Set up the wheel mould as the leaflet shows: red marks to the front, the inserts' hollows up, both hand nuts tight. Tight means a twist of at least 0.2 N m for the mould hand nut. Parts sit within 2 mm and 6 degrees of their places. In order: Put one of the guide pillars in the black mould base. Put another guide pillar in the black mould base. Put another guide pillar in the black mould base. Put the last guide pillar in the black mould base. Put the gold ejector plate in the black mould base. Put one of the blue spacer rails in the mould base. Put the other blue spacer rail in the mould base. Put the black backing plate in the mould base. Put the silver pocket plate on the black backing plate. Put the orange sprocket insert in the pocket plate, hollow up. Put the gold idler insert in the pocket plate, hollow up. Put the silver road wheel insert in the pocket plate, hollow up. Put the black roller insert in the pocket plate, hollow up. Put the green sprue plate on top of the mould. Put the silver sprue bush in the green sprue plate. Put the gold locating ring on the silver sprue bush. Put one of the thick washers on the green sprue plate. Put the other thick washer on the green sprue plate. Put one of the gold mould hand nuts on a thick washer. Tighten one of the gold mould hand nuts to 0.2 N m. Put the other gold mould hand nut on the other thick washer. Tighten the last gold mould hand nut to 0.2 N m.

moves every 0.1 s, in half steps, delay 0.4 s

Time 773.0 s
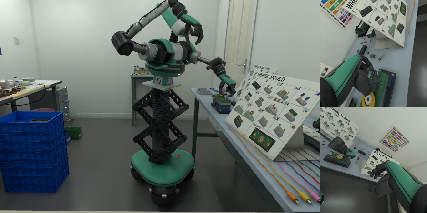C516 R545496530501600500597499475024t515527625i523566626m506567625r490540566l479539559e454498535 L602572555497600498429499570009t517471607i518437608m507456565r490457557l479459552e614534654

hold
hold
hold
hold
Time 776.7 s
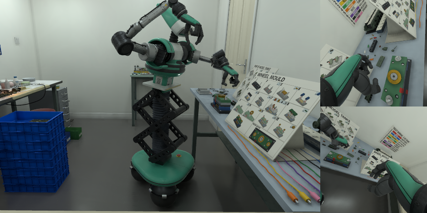C516 R545496530501600500597499475024t515527625i523566626m506567625r490540566l479539559e454498535 L613561577498600498429500570020t517477607i517429608m507456574r490460566l479461560e623530675

Lt501510513i501486514m499496522
Lt502523517i503474516m498473543
Lt498530512i504472510m499448545
Lt498523504i505484503m498444527
Lt497512499i504495500m502465507
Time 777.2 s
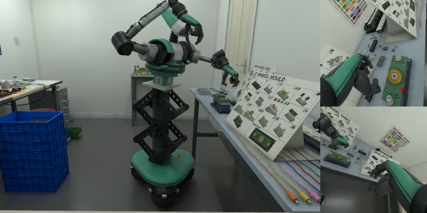C516 R545496530501600500597499475024t515527625i523566626m506567625r490540566l479539559e454498535 L613561577498600498429500570025t517480611i517424615m506457581r490460566l479461560e623530675

Lt499505499i503497499m502483500
hold
hold
L504502520t500490501i500508501m500508500
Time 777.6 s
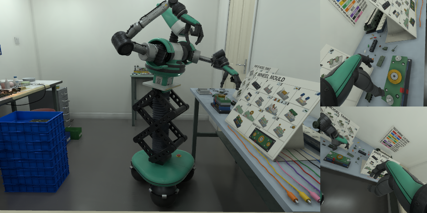C516 R545496530501600500597499475024t515527625i523566626m506567625r490540566l479539559e454498535 L613561577498600498429500570096t516510624i522397625m504400625r490460566l479461560e623530675

L510506543t500489501i500514501m500511499
L516510567t500488501i500515501m500511500
L518512584t500488500i500512500m500511500
L520512596t500487500i500512500m500513500e496496605
